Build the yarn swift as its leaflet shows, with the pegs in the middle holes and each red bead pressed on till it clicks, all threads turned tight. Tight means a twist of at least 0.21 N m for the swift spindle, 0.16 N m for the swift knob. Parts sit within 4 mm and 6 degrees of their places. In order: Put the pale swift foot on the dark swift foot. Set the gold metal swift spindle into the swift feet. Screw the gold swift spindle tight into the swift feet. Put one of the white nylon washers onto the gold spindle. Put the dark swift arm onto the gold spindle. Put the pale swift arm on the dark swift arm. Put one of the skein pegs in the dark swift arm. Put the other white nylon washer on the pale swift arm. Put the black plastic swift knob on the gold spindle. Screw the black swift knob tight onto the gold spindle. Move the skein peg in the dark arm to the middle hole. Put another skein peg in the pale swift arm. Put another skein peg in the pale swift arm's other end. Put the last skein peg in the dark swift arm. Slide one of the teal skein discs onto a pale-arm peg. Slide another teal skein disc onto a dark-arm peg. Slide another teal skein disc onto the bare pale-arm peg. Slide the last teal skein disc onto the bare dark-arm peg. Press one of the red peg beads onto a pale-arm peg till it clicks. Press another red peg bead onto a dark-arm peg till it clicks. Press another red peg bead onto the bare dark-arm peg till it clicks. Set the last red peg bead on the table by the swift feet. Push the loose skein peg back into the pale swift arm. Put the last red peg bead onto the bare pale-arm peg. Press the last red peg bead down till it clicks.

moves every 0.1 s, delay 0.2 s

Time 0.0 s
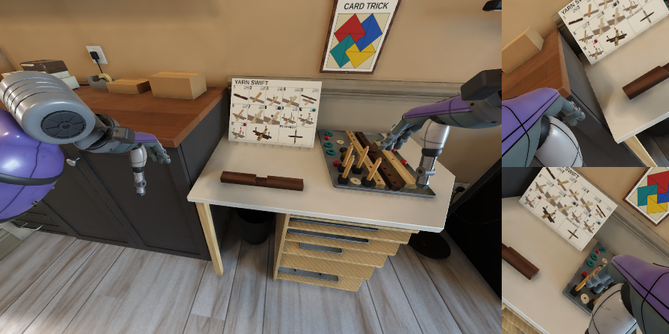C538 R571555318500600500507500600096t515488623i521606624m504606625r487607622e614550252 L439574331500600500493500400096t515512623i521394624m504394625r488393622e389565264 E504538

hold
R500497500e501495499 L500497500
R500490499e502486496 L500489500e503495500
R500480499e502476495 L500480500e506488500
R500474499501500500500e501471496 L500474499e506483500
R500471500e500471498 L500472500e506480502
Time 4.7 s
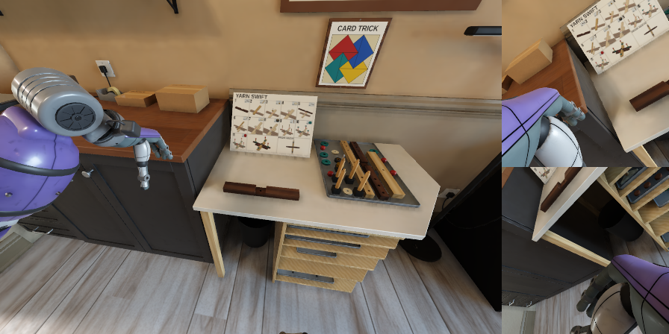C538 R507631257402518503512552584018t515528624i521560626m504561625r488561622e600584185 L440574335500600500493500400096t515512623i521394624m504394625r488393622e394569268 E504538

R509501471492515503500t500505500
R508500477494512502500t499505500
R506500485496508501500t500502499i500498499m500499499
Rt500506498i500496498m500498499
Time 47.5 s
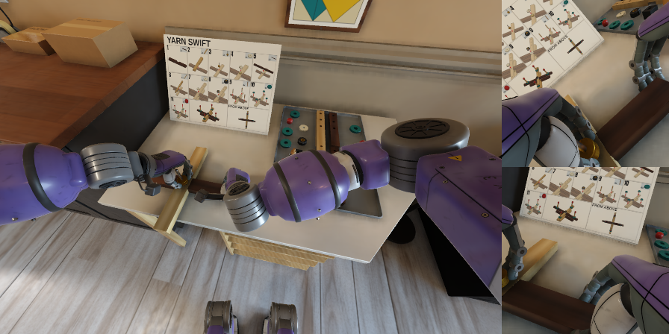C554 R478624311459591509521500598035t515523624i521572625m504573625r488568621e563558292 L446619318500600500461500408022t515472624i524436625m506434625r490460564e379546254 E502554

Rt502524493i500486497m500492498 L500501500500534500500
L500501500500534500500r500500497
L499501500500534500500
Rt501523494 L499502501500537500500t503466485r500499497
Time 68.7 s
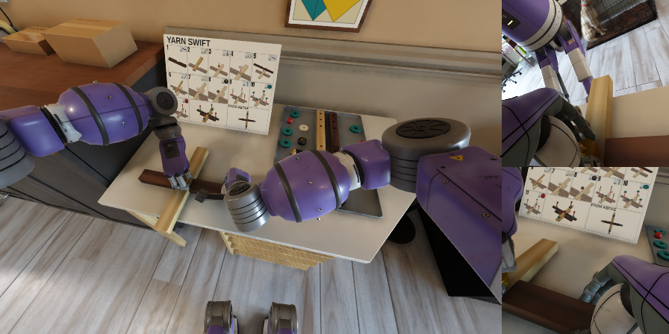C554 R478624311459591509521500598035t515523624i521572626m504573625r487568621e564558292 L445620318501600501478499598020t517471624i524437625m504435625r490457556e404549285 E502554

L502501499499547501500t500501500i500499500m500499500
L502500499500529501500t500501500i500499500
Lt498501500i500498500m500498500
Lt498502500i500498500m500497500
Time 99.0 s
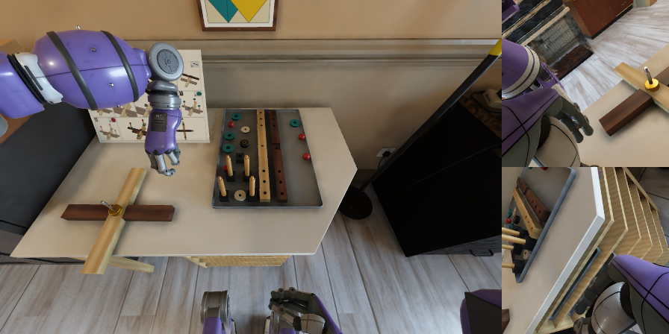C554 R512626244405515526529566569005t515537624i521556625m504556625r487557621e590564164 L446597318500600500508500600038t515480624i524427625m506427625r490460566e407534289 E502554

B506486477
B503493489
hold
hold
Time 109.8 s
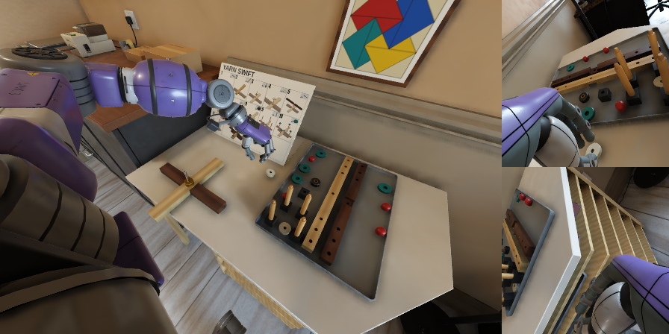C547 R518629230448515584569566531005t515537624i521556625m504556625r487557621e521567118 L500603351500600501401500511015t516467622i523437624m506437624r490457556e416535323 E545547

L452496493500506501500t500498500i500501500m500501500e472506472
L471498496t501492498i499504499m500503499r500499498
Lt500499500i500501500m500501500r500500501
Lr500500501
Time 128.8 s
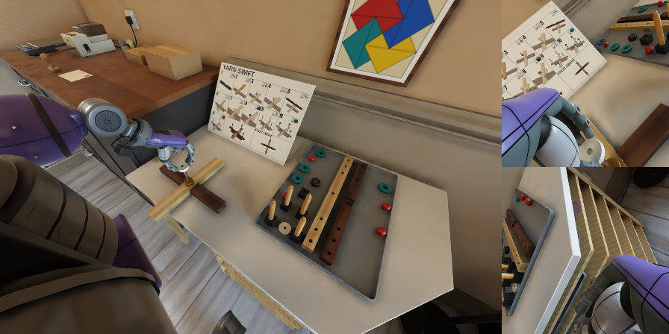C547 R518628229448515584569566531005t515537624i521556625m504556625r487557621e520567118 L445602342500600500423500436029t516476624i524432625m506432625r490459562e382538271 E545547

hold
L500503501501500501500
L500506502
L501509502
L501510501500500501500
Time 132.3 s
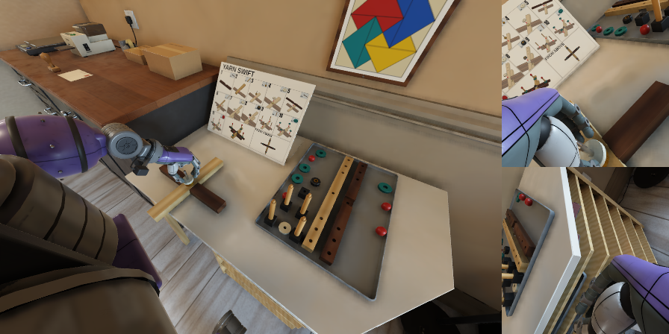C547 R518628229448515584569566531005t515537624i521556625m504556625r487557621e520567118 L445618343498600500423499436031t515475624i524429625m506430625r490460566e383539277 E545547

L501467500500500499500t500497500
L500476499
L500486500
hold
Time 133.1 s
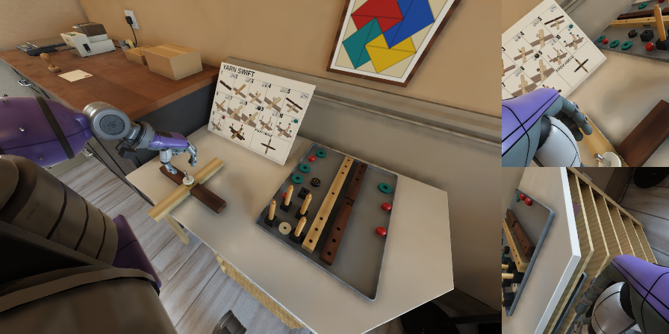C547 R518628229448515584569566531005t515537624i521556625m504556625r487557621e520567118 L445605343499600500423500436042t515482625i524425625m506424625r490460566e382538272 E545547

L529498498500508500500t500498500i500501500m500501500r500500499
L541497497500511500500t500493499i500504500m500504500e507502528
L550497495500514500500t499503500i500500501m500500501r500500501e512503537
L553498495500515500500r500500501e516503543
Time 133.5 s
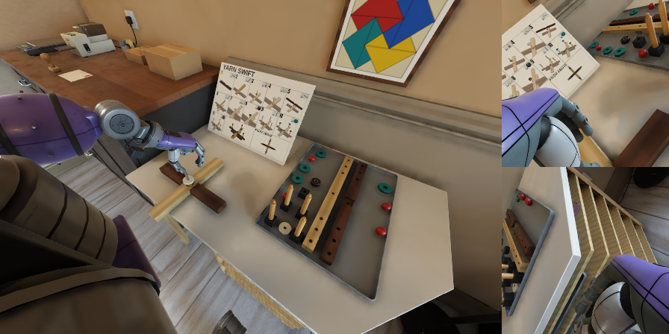C547 R518628229448515584569566531005t515537624i521556625m504556625r487557621e520567118 L453604342500600500419500442036t515477624i524427625m506426625r490460565e383537276 E545547

L553498495500515499500i500499500m500499500
L554499495500515499500
L554500495500515500500
L556500495500516500500
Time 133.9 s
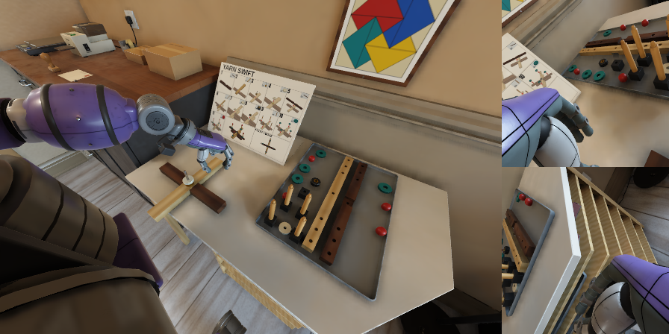C547 R518628229448515584569566531005t515537624i521556625m504556625r487557621e520567118 L475603340500600500408500460038t515480624i524427626m506427625r490460566e389538293 E545547

L555501495500515500500
L555501495500515499500
L554502495500515499500
L554502495500515499500
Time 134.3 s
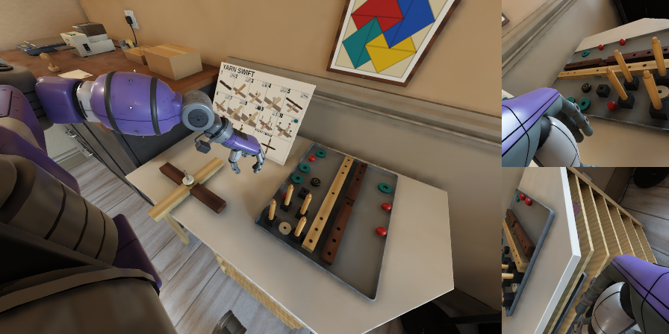C547 R518628229448515584569566531005t515537624i521556625m504556625r487557621e520567118 L498603338499600500402499481038t514480624i524427625m506427625r490460566e403536312 E545547

L554504495500515500500e552497531
L555504495500516500500e557494528
L554504496501515499500e557497522
L554505496501515499500
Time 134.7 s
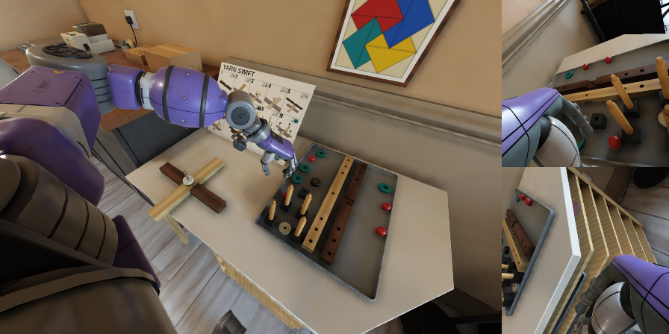C547 R518628229448515584569566531005t515537624i521556625m504556625r487557621e520567118 L520605336499600499400499503038t514480624i524427625m506427625r490460566e423536327 E545547

L553506495500515500500
L554507495500515500500
L555507495500515499500
L554508495500515499500
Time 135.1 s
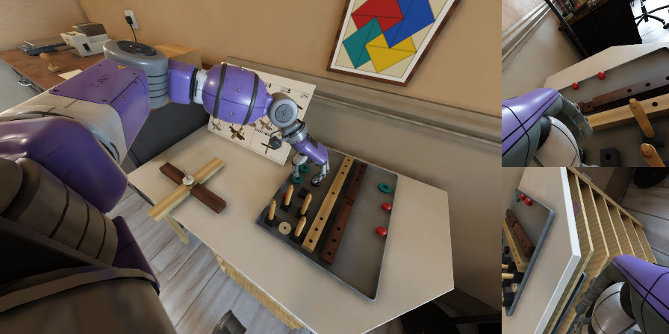C547 R518628229448515584569566531005t515537624i521556625m504556625r487557621e520567118 L542607334499600500403499525038t514480624i524427625m506427625r490460566e447536335 E545547

L554509495501515499500e562515493
L553510495501515500500e562515486
L547511497501513500500e556516481
L542512497500511499500e553517478
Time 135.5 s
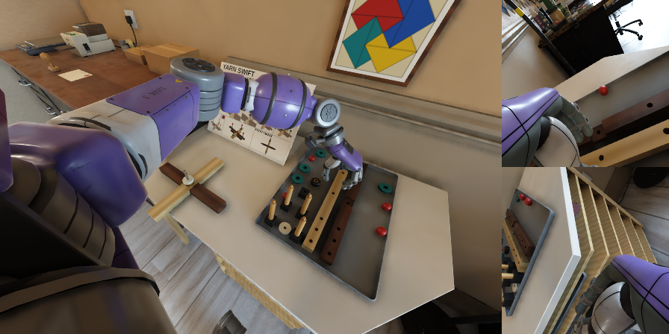C547 R518628229448515584569566531005t515537624i521556625m504556625r487557621e520567118 L565610332500600500411500545038t514480624i524427625m506427625r490460566e472542334 E545547

L528512498500507499500
L515508499501504500500
L506504501
L502503501
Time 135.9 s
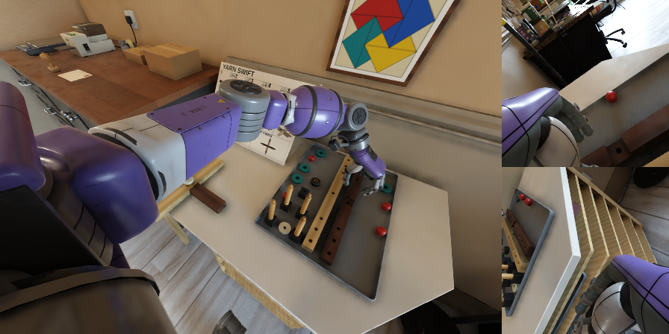C547 R518628229448515584569566531005t515537624i521556625m504556625r487557621e520567118 L579615330500600499418500558038t514480624i524427625m506427625r490460566e493548326 E545547

hold
hold
hold
L500504500
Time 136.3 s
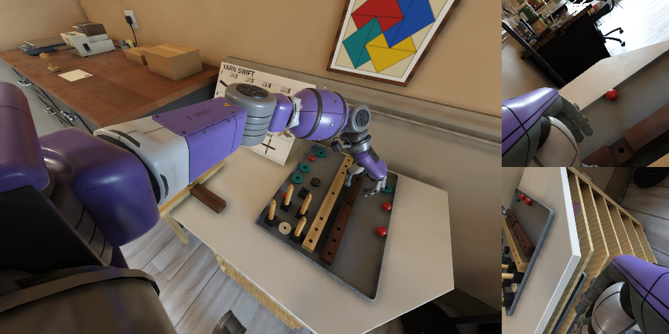C547 R518628229448515584569566531005t515537624i521556625m504556625r487557621e520567118 L581616331499600500419500558038t514480624i524427625m506427625r490460566e496550324 E545547

L500509500
L500517500
L500522500500500499500t501497500i500502500m500502500
L500520499t501495500r500500499
L500513500t500498500r500500499
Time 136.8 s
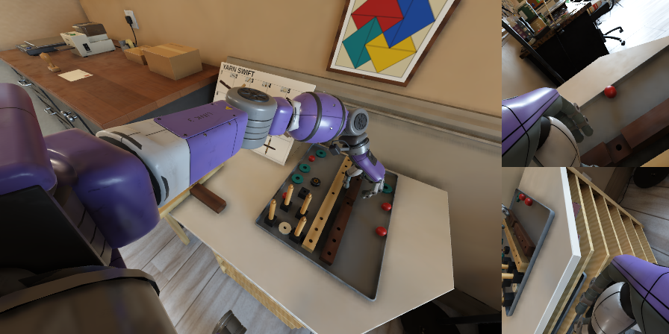C547 R518628229448515584569566531005t515537624i521556625m504556625r487557621e520567118 L581619331499600500419499558038t514480624i524427625m506427625r490460566e497552323 E545547

L500506501t500495499i500503499m500503499
Lt500501500i500501500m500501500r500500501
Lr500500501
Lt500500501i500501501m500502501
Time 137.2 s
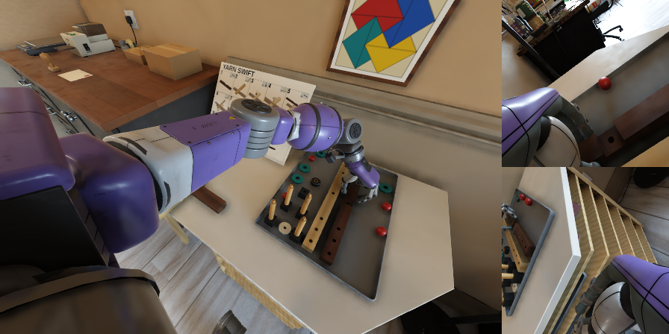C547 R518628229448515584569566531005t515537624i521556625m504556625r487557621e520567118 L581625331500600500419500558032t515476624i524429625m506429625r490460565e498556321 E545547

Lt500493500i500507500m500508500
Lt500494500i500506500m500505500
Lt501490498i499505499m500505498r500500499
Lt502476492i498510496m499510495r500500497
Lt504464485i498517494m499516492
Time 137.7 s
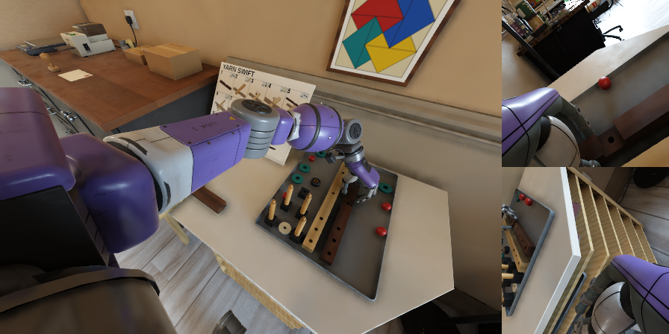C547 R518628229448515584569566531005t515537624i521556625m504556625r487557621e520567118 L581625331500600500419500558027t515475625i524433626m506433626r490460566e498556321 E545547

Li498517494r500500497
Li498519494m499518493r500500497
hold
Lr500500497
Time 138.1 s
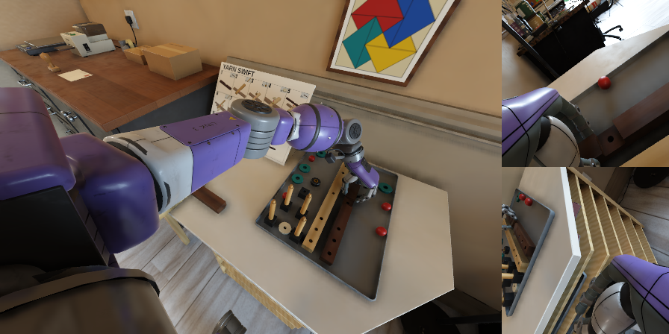C547 R518628229448515584569566531005t515537624i521556625m504556625r487557621e520567118 L580626331500600500419500558024t515472624i524433625m506433625r490460563e498556321 E545547

hold
L500498500m500518492r500499497
L500493500
L500484500
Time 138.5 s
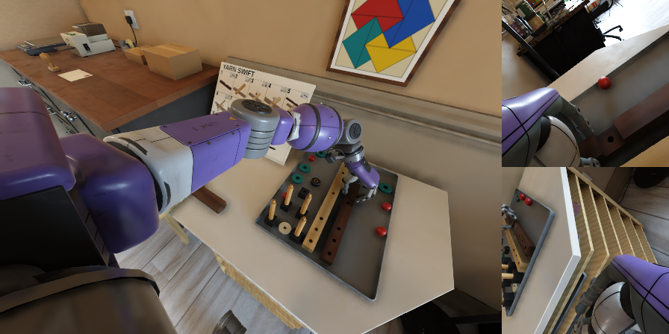C547 R518628229448515584569566531005t515537624i521556625m504556625r487557621e520567118 L580626331500600500419500558024t515472624i524433625m505433625r490460560e498556321 E545547

L498471500r500499498
L495459501500502500500e488474513
L489452501500504500500e485470515
L484449501500506500500e481471514
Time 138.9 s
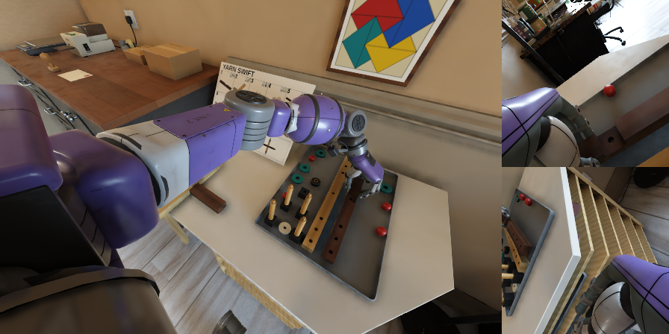C547 R518628229448515584569566531005t515537624i521556625m504556625r487557621e520567118 L580617331500600500419500558024t515472624i524433625m506433625r490458557e496552324 E545547

L478450501499507501500e477474512
L473455501499509501500e477478511
L466464502499512501500e472483510
L459474502499515500500e470489510
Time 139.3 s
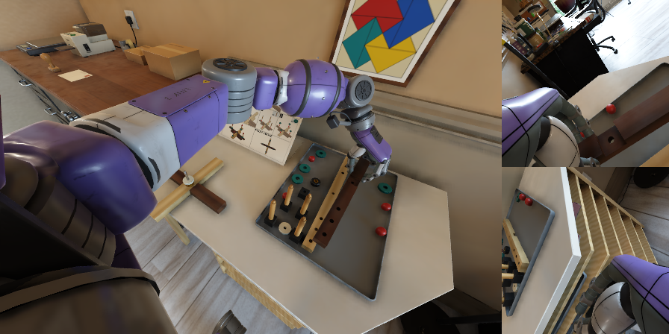C547 R518628229448515584569566531005t515537624i521556625m504556625r487557621e520567118 L573597331500600501424500565024t515472624i524433625m506434625r490458556e488541330 E545547

L452484503499517500500e467494509
L447490503500519501500e463497507
L446495503500519501500e464499505
L447496503499519501500e466499503
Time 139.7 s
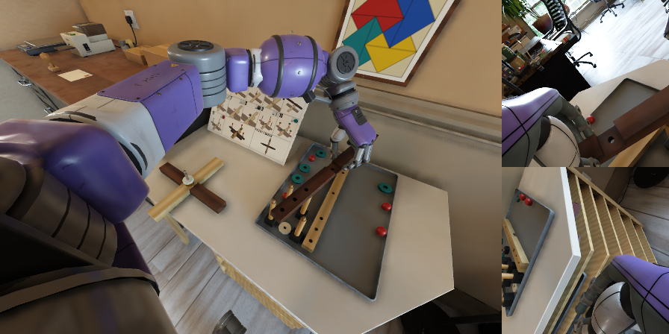C547 R518628229448515584569566531005t515537624i521556625m504556625r487557621e520567118 L555587332501600501440500580024t515472624i524433625m506434625r490458556e475535334 E545547

L445497504499520501500e467499502
L446498504499520501500e467500500
L446499503499520501500e468500499
L445499503499520501500e466499497
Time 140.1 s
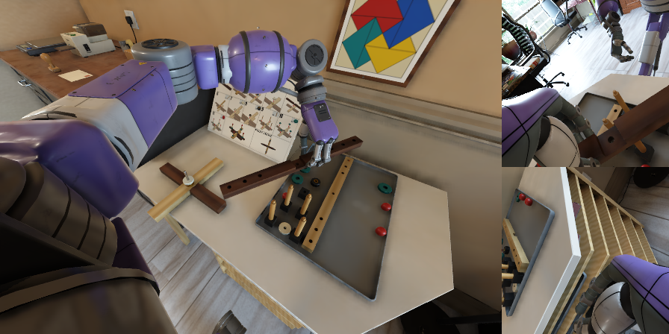C547 R518628229448515584569566531005t515537624i521556625m504556625r487557621e520567118 L533586333501600501464500593024t515472624i524433625m506433625r490458556e460535335 E545547

L445500503500520501500
L446500504500519501500
L446501504499519501500
L445502503499520501500
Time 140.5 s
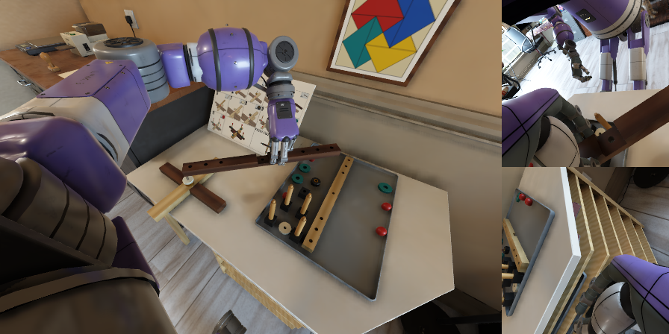C547 R518628229448515584569566531005t515537624i521556625m504556625r487557621e520567118 L511585334501600501490499600024t515472624i524433625m506434625r490458556e446534334 E545547

L446504503500519501500
L445506503500519501500
L446510504500519501500
L446513504499520501500
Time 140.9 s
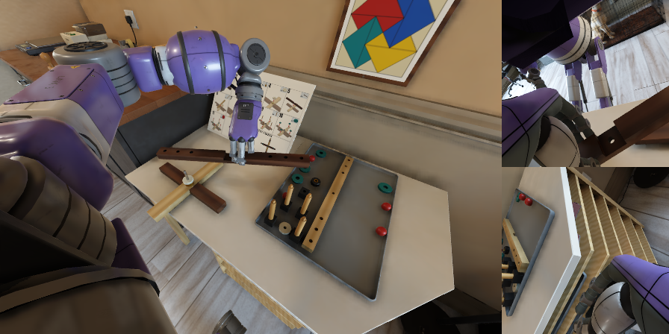C547 R518628229448515584569566531005t515537624i521556625m504556625r487557621e520567118 L489586336501600501517499599024t515472624i524433625m506434625r490458556e432535331 E545547

L446516503499519501500
L448518503500518501500
L453519503500517501500
L460519503500515501500
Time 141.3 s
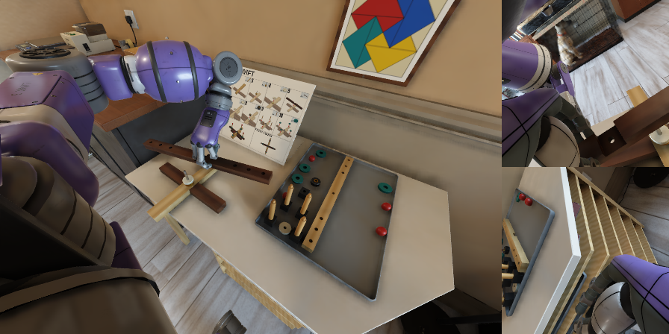C547 R518628229448515584569566531005t515537624i521556625m504556625r487557621e520567118 L467592337501600500543500591024t515472624i524433625m506434625r490458556e419536325 E545547

L472516502500510501500
L485511500500505501500
L493506500500502501500
hold
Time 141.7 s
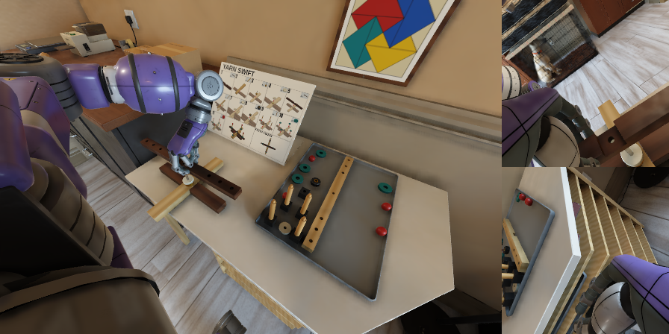C547 R518628229448515584569566531005t515537624i521556625m504556625r487557621e520567118 L452599338500600500558500581024t515472624i524433625m506434625r490458556e411536319 E545547

hold
L500500500501500500500
hold
hold
L500500500501500501500
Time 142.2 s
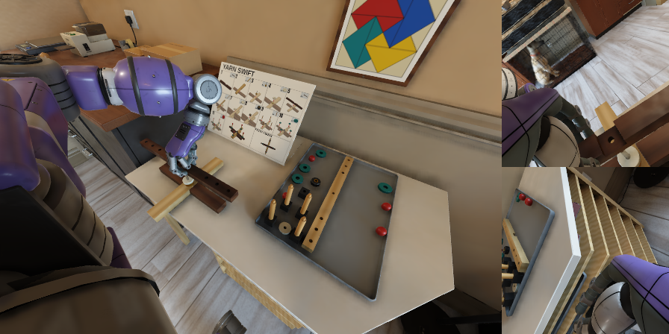C547 R518628229448515584569566531005t515537624i521556625m504556625r487557621e520567118 L451600338500600500559500581024t515472624i524433625m506434625r490458556e410536319 E545547

L501502499501501502500
L501505498502501503500
L501508498502500503500
L500509499
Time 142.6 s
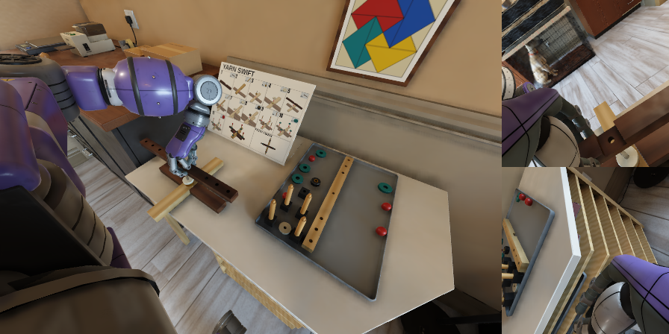C547 R518628229448515584569566531005t515537624i521556625m504556625r487557621e520567118 L451600338499600501559500581024t515472624i524433625m506434625r490458556e410536319 E545547

L500508500
L499507500
L500506500
L500504500
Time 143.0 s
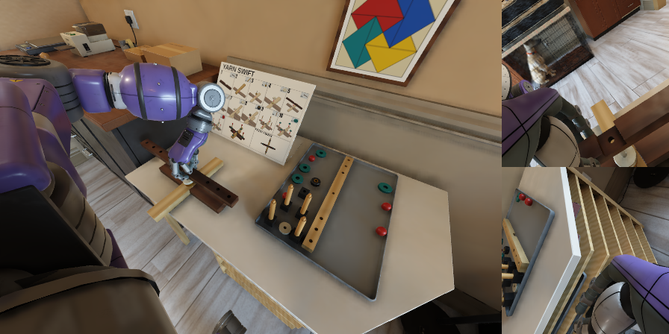C547 R518628229448515584569566531005t515537624i521556625m504556625r487557621e520567118 L451604338496600503559500581024t515472624i524433625m506434625r490458556e411537320 E545547

L500502500
hold
Lt503466485r500499499
hold
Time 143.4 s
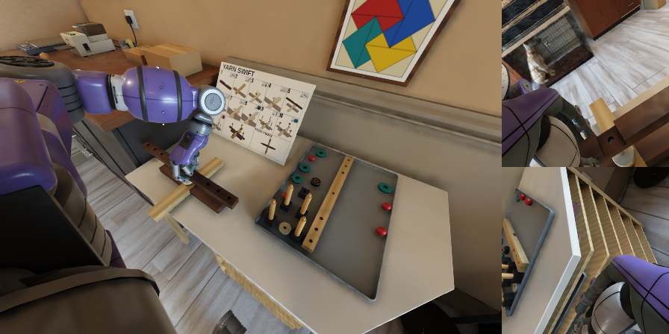C547 R518628229448515584569566531005t515537624i521556625m504556625r487557621e520567118 L451606338497600503559500581024t515472624i524433625m506434625r490458556e412537320 E545547

hold
L500503500
L500507500
L500513500
L501516500
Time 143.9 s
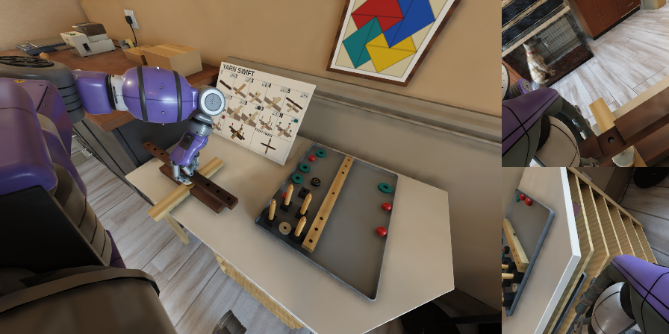C547 R518628229448515584569566531005t515537624i521556625m504556625r487557621e520567118 L451606338497600503559500581024t515472624i524434625m506433625r490457555e412537320 E545547

L500516500
L500513499
L500508499
L500504500
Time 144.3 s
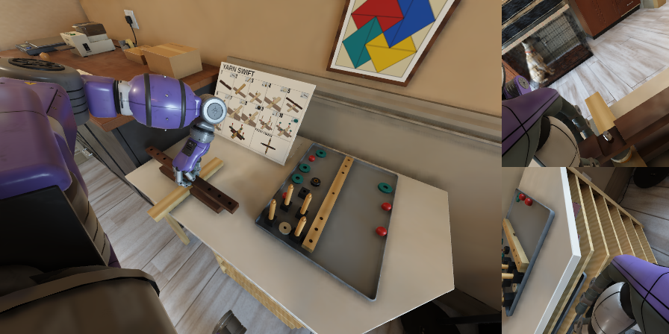C547 R518628229448515584569566531005t515537624i521556625m504556625r487557621e520567118 L451613338496600503559500581024t515472624i524434625m506433625r490457555e413538321 E545547

hold
hold
L500500500
hold
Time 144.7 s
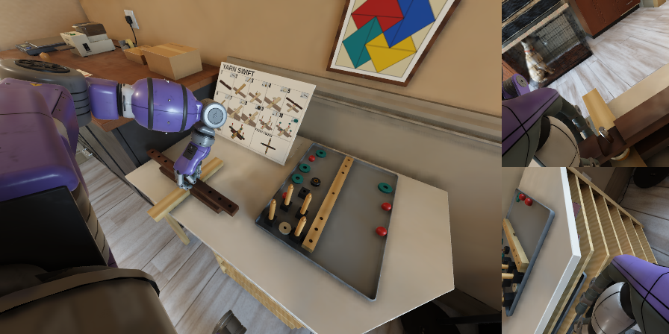C547 R518628229448515584569566531005t515537624i521556625m504556625r487557621e520567118 L451615337496600503559500581024t515472624i524434625m506433625r490457555e414539321 E545547

Lt502474491i498515496m500513495
Lt501491498i499505499m500505499
Lt500501500i500499500m500499500
Lt500501500
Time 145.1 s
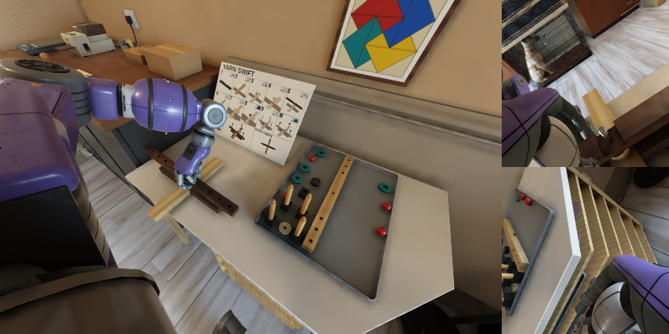C547 R518628229448515584569566531005t515537624i521556625m504556625r487557621e520567118 L451615337496600503559500581024t515472624i524434625m506433625r490457555e414539321 E545547

Lt500501500i500498500m500498500
Lt500501500i500498500m500498500
Lt500502500i500497500m500497500
L500498500t500506500i500495500m500495500r500502504
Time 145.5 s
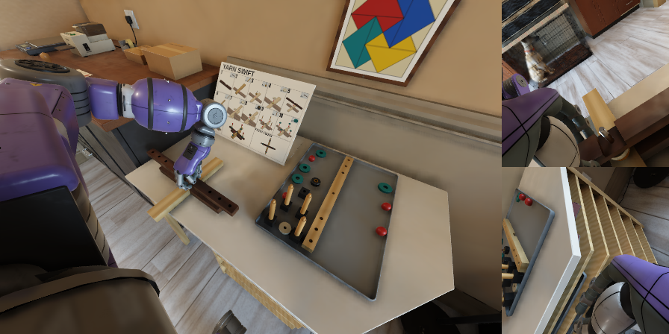C547 R518628229448515584569566531005t515537624i521556625m504556625r487557621e520567118 L451615337496600503559500581029t515475624i524431626m506431626r490457555e414539321 E545547

L500494500t500505500i500497500m500497500r500501505
L500485500499500499500t500503500r500501505
L500478500498500498500r500501506
L500477500498500497500r500501505
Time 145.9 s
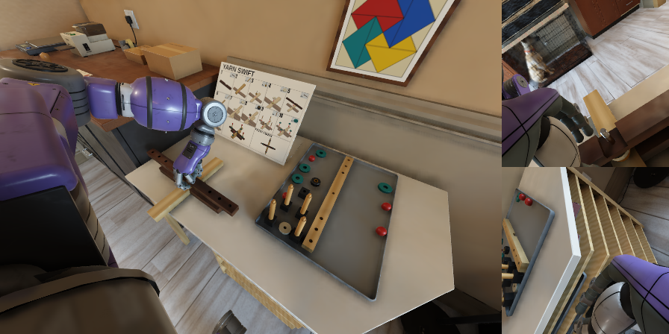C547 R518628229448515584569566531005t515537624i521556625m504556625r487557621e520567118 L451613337496600503559500581038t515480624i524427626m506427626r490458559e414539321 E545547

L500481500r500501504
L500490500499500499500
Lr500500501
L500500501r500500501
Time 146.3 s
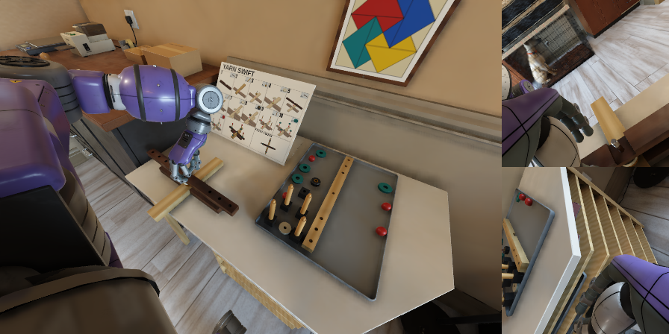C547 R518628229448515584569566531005t515537624i521556625m504556625r487557621e520567118 L451605337500600501559500580038t515480624i524427626m506427626r490459565e411537319 E545547

hold
L501500500t500502500i500497500m500497500
L506499500500498500500
L515498500500494500500t500502500
